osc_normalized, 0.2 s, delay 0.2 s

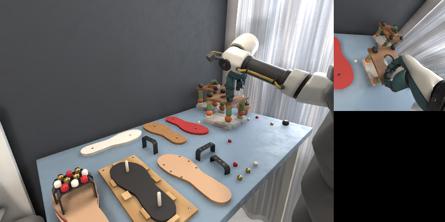R 476 -375 146, 1 0 -100, 55 -84 0, 19, tips 14 30 124, 23 63 125, 6 63 125, -10 40 58, -21 39 52. Base. Camera 129 296 346, 70 -63 -33, -68 -73 -4

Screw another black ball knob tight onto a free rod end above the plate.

[0.004, 0.003, -0.006, 0.003, 0.000, -0.385, 0.95, 0.005, 0.019, -0.013, 0.001, -0.007, -0.007, -0.001, -0.012, -0.006, 0.002, 0.010, -0.002, 0.000, 0.000, 0.000, 0.000, 0.000, 0.000]
